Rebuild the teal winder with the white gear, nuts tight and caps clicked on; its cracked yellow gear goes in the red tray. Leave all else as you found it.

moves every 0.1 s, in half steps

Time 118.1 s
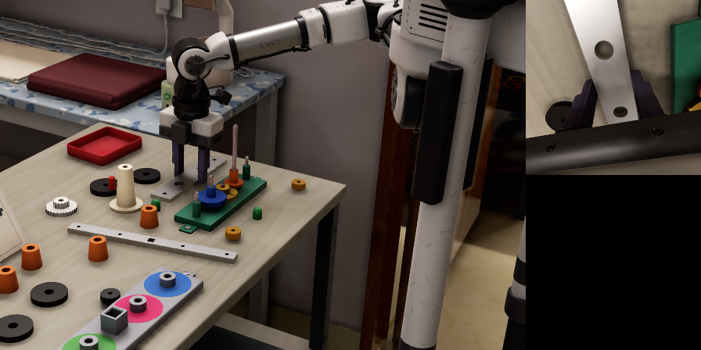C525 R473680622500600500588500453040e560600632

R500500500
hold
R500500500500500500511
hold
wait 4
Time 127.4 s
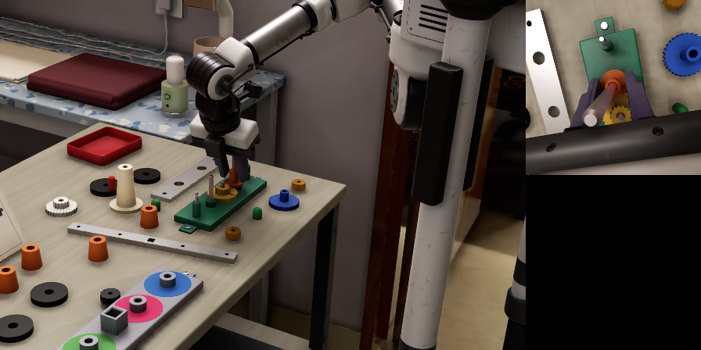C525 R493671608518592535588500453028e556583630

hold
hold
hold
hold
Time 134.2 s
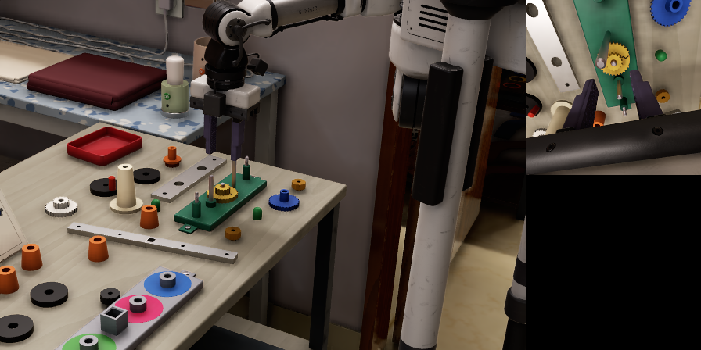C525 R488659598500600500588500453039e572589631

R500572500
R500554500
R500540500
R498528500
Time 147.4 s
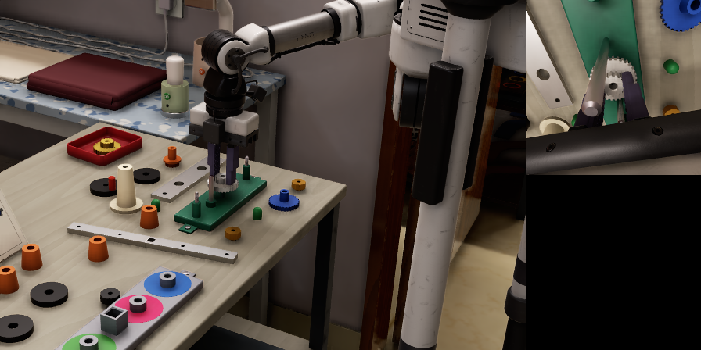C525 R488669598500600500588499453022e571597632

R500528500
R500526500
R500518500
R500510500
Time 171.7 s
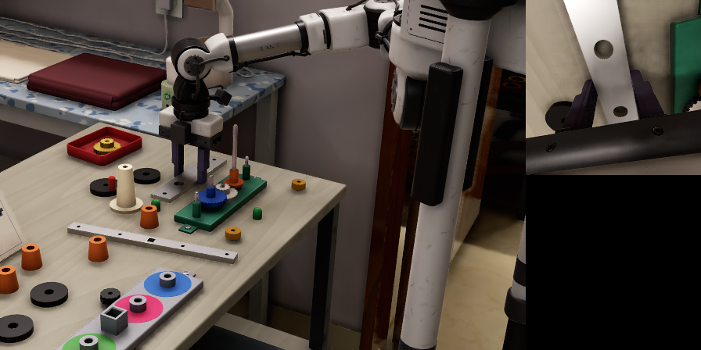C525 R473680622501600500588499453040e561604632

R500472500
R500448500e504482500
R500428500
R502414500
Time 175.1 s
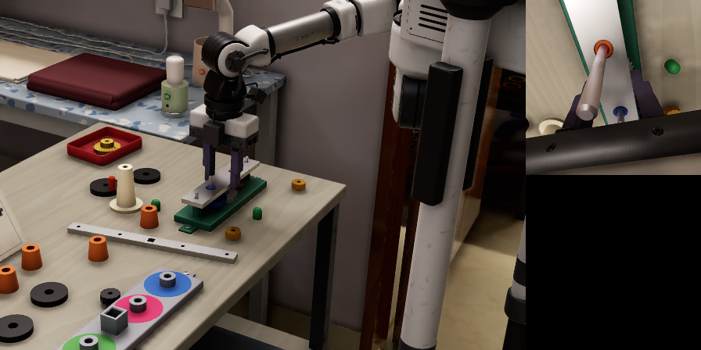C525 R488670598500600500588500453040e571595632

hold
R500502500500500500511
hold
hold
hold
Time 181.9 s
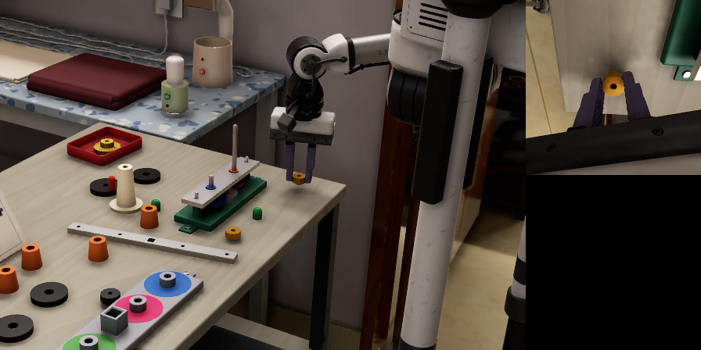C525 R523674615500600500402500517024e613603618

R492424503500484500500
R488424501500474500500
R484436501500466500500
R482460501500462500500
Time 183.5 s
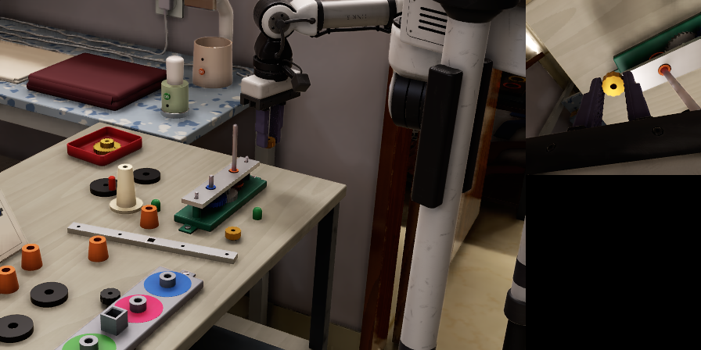C525 R508658617500600500432500426024e599597625

R480500502500462500500
R480500502502462500500
R480500502502462500500
R480500502500462500500
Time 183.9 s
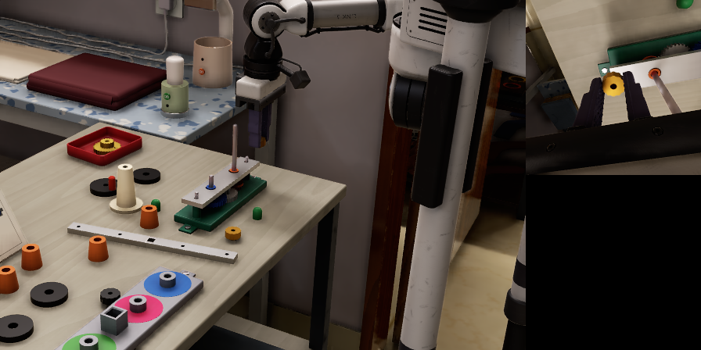C525 R503658617500600500459500409024e594597627

R480500502500462500500
R482502501500464500500
R484506501500466500500
R486514501500474500500
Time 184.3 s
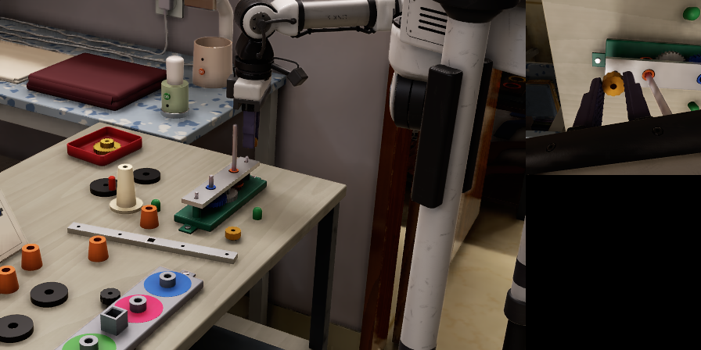C525 R500659617500600500483500401024e590598628

R490520501500482500500
R496516500
hold
hold
hold
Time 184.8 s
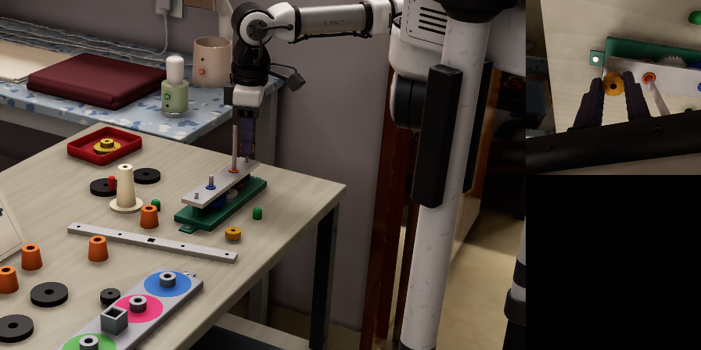C525 R499662617500600500489500401024e589600629

R500504500
R500510500
R500514498
R498514498
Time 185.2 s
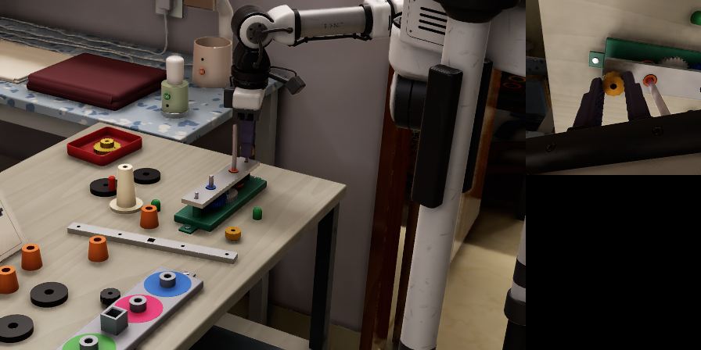C525 R499664617500600500488500401024e589600629

R498512500
R500512500
R500508498
hold
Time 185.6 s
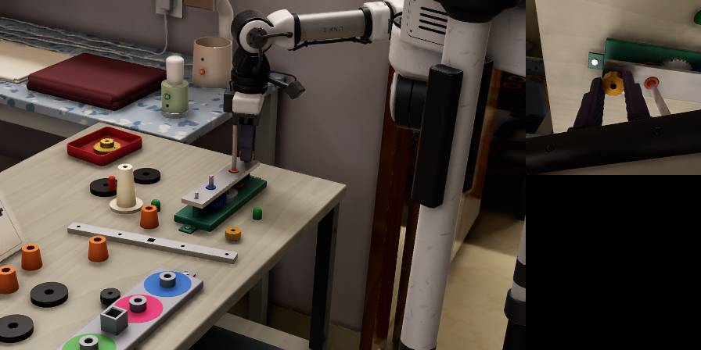C525 R499665617500600500488500401023e589601629

hold
R500504498500544500500
R500504498500590500500e500508502
R500504498498612500500
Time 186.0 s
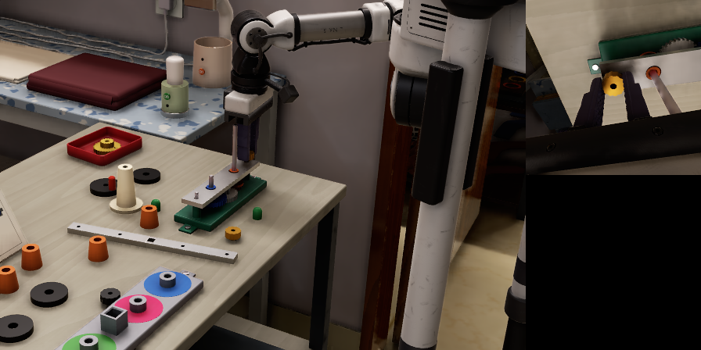C525 R499665617500600500460500409023e589602629

R500504498498614500500
R500504500498614500500
R500504500498614502500
R500504500498616502500
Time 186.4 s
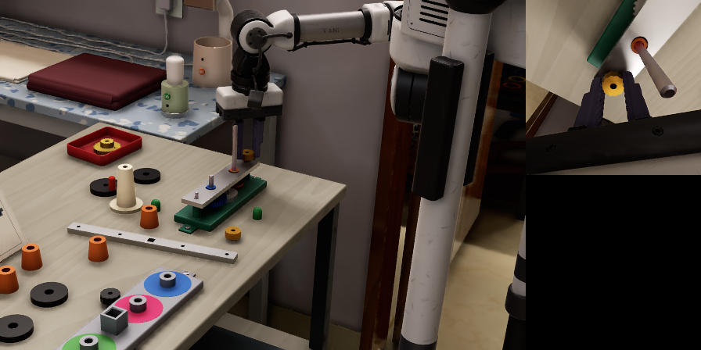C525 R499665617500600500403500476023e589602629

R500504500498616500500
R500504500498616500500
R500504500500616500500
R500504500500614500500
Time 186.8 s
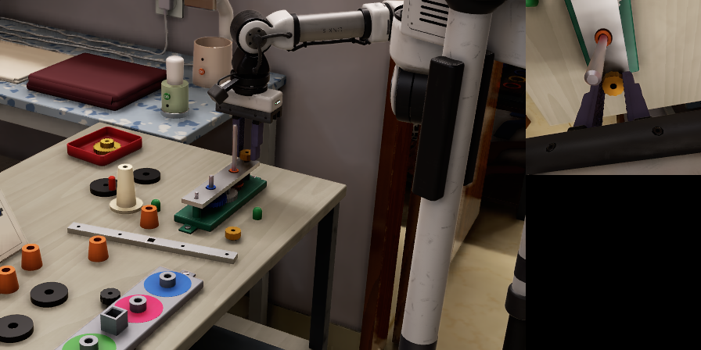C525 R499665617500600500416500555023e588602629

R500504500498614502500
R500504500498616502500
R500504500498616500500
R500504500500614500500
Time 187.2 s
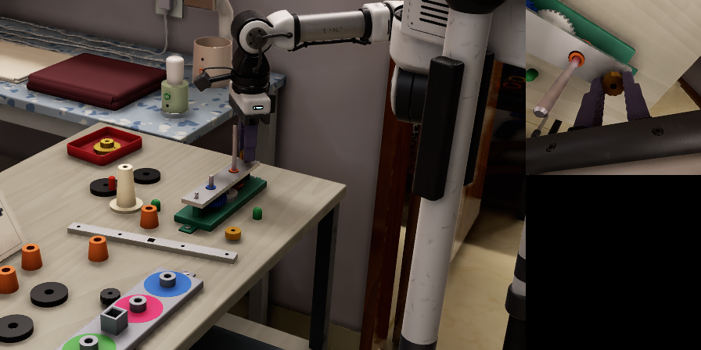C525 R499665617500600500483500598023e589602629

R502504498498614500500
R502504498498616500500
R502504498498616500500e500510498
R500504498498614500500
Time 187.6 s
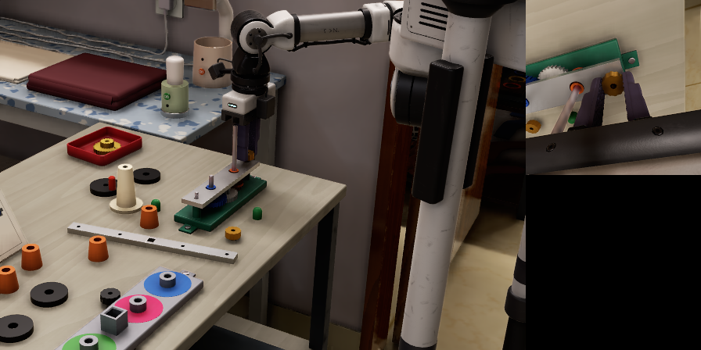C525 R499665618500600500560500580023e589602629

R500504498498614500500
R500504498498616500500
R500504498498616502500e504506500
R500504498498614502500
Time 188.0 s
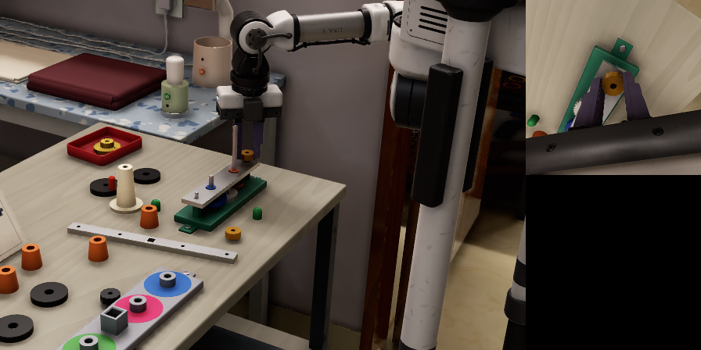C525 R499665618500600501599500511023e588602629

R500504498498614502500
R500502498498614502500
R500502498498616502500
R500502498498616502500e506510500
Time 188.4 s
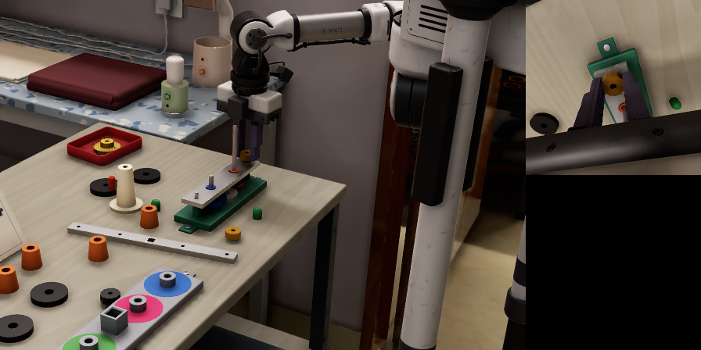C525 R499666618500600501576500435023e588602629

R500502498498606502500
R500502498498568502500
hold
hold
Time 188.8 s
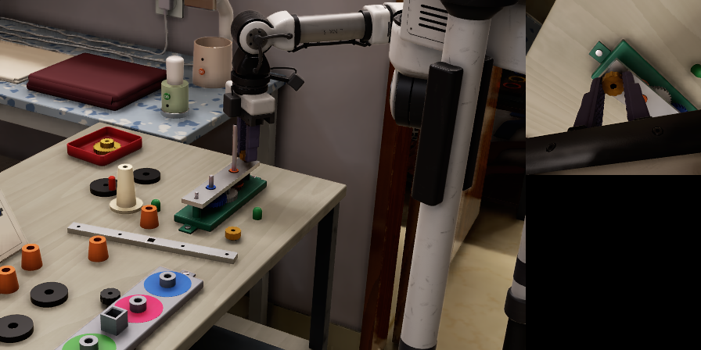C525 R499666618500600500544500410023e589603629

R500502498500500500500
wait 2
R500502498498498500511
hold
R500502498500500500500
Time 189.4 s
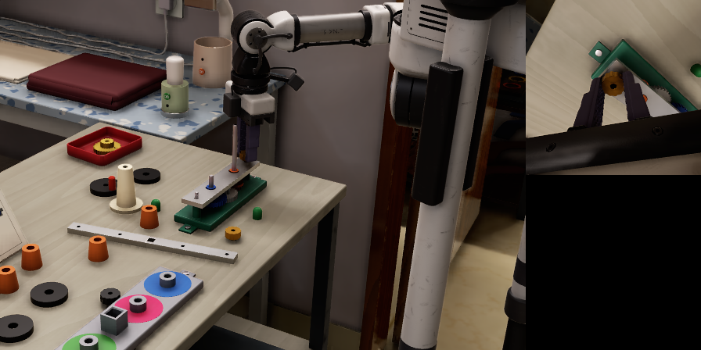C525 R499666617500600500544500410030e589603629

R500502500
hold
hold
R498498500500492500500
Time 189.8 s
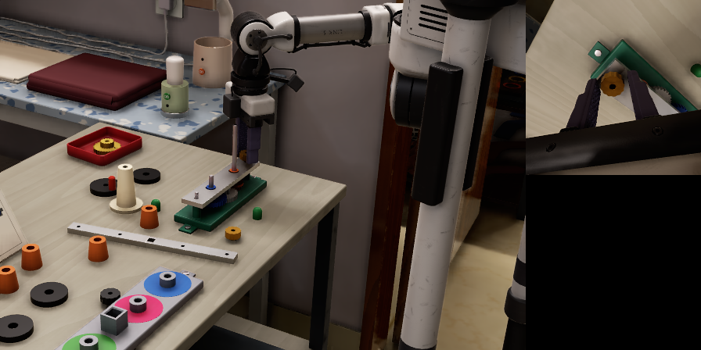C525 R499666617500600500544500410034e589603629

R498498500500456500500
R500500500500418500500
R500502500500398500500
R500500500500392500500
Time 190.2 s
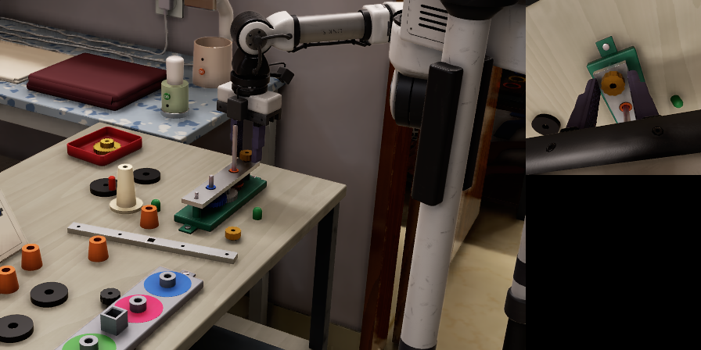C525 R499666617500600500586500449034e588602629

R500500500502392500500e500504500
R500500500502392500500
R500500500500392500500
R500500500500392500500
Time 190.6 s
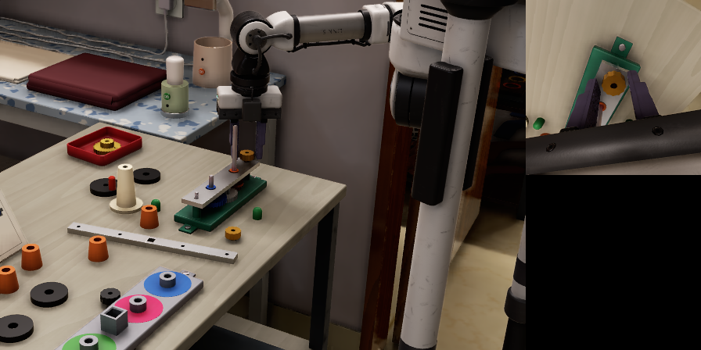C525 R499666617500600500597500524034e588603629

R500500500502392500500
R500500500502392500500
R500500500500394500500e502502500
R500500500500394500500
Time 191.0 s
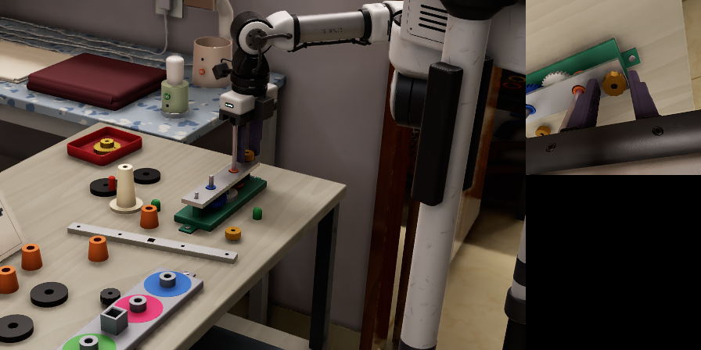C525 R499666617500600500553500585034e588602629

R500500500502392500500
R500500500502392500500e500500500
R500500500500392500500
R500500500500392500500
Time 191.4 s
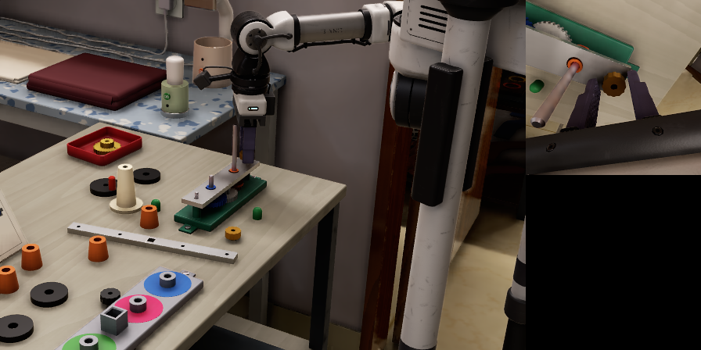C525 R499666617500600500478500598034e589602629

R500500500502392500500
R500500500502392500500e500502500
R500500500500394498500
R500500500500394498500
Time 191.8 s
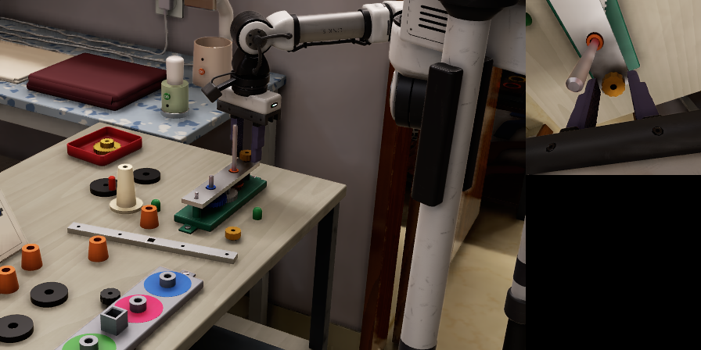C525 R499666617500600500422500562034e588602629

R500500500500392500500
R500500500500392500500
R500500500502392500500e500504500
R500500500502392500500
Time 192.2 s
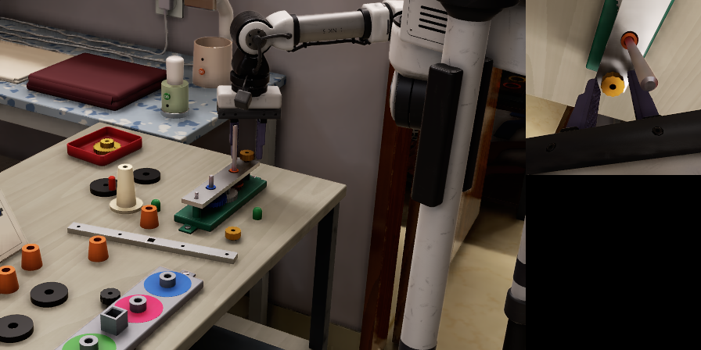C525 R499666617500600500402500480034e588602629

R500500500500392500500
R500500500500392500500
R500500500502394500500
R500500500502400500500
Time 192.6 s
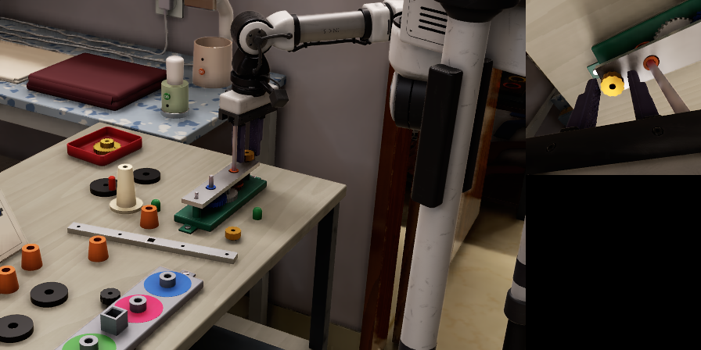C525 R499666617500600500443500418034e589602629

R500500500500436500500
R500500500500474500500
hold
R500500500500500500466
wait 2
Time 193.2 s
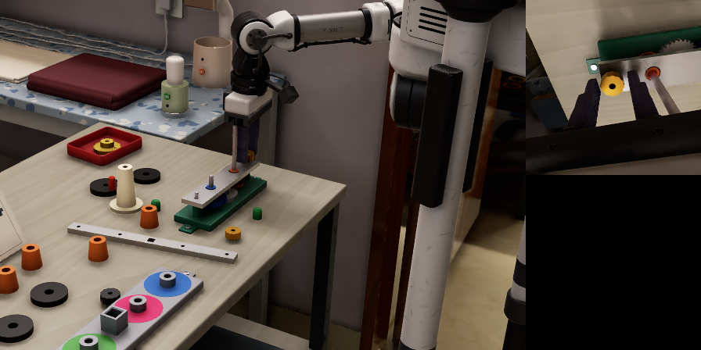C525 R499666617500600500461500408034e589601629

hold
hold
hold
R500500498500508500500
